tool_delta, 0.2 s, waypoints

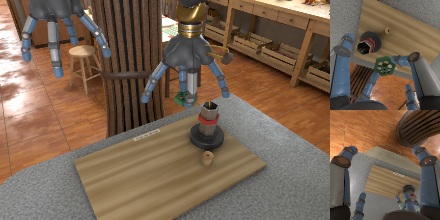R -277 282 674, 0 100 0, 99 0 11, 195, tips 0 -110 179, 109 0 179, 0 109 179, -109 0 179. L 59 385 613, -1 100 0, 11 0 -99, 53, tips 0 36 178, 117 0 177, 0 -37 178, -117 0 177. Camera 1522, 0 58 82, 100 0 0

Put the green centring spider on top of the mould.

R500500500500500500500 L571481488501501502485t500488495i500500500m500517493r500500500
